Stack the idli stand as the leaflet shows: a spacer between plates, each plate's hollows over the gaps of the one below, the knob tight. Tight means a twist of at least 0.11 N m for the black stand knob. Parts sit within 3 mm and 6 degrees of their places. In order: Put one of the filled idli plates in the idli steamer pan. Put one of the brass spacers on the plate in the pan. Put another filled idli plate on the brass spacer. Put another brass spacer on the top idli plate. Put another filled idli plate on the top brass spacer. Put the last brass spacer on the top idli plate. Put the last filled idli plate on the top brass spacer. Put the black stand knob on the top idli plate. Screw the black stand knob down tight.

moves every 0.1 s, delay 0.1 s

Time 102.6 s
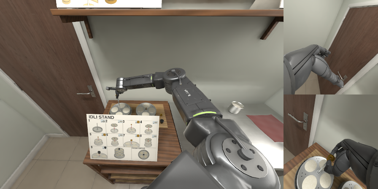C541 R455622383473596495482500598008t515524590i515552592m506538553r492535548l482534543e540559338 L410522293502540592600503496081t513510603i518411604m503411605r489410602l476412586e392523192 E465540

hold
R501511499503500500500
R502521499506500500500
R502523498506500501500e497510499
R502518498e497507499
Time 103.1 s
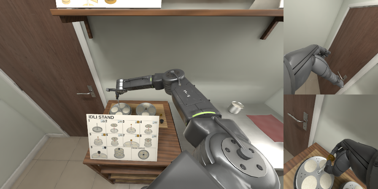C541 R454624383473596497482498598008t515524590i515552592m506538553r492535548l482534543e539560338 L410522293502540592600503496081t513510603i518411604m503411605r489410602l476412586e392523192 E465540

R502513499e497505499
R502513499501500500500
R501517499
R501524499
R501533499
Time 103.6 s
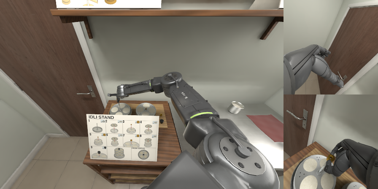C541 R455632383472596501482494598008t515524590i515552592m506538553r492535548l482534543e538564337 L410523293502540592600503496081t513510603i518411604m503411605r489410602l476412586e392523192 E465540

R501540499
R501545499
R501546499e483527493
R501542499
R501536499
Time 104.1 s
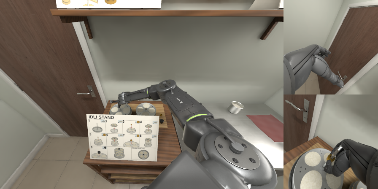C541 R455648383473596501482494598008t515524590i515552592m506538553r492535548l482534543e534573335 L410522293502540592600503496081t513510603i518411604m503411605r489410602l476412586e392523192 E465540

R501527498
R501519498
R501510499
hold
hold
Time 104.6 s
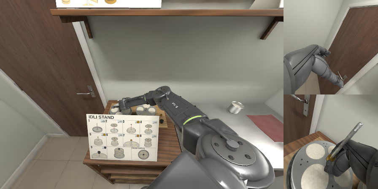C541 R455660383473596501482494598008t515524590i515552592m506538553r492535548l482534543e531580333 L410522293502540592600503496081t513510603i518411604m503411605r489410602l476412586e392523192 E465540

hold
hold
Rt500505498i501495498r500501499l500501500
R501499499t500502499i500498499r500501500
R501498499t500499500i500501500r500499500l500499500
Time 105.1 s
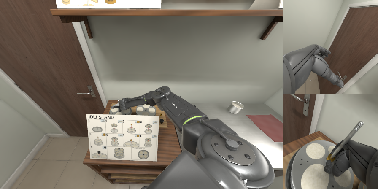C541 R455660383472596501482494598008t515524590i515552592m506538553r492535548l482534543e530580333 L410522293502540592600503496081t513510603i518411604m503411605r489410602l476412586e392523192 E465540

R502496499t500498500i500501500r500499500l500499500
R511488501t500497500i500502500
R523479502500501500500t500499500i500500499
R541475501499505500500t499497500i499503500e540479509
R555476498498509501500t499496500i499506500m500499504r500500502l500500501e549479508
